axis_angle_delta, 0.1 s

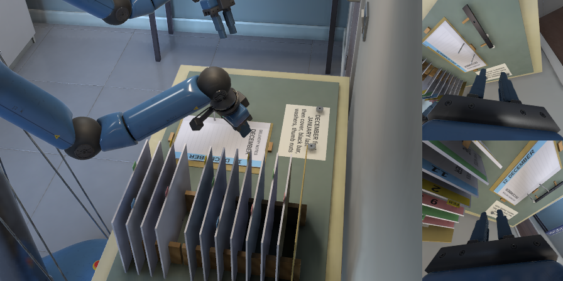R 637 6 256, 25 34 -91, -64 76 11, 22. L 596 482 244, 30 -36 -88, 76 65 0, 30. Base. Camera 651 -1073 1214, -6 73 -68, 100 3 -6

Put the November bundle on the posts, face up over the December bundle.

right position: 0.2 -4.1 1.6; rotation: 0.03 -0.15 0.99 9.6
left position: 0.0 0.0 0.0
base: 0.0 0.0 0.0
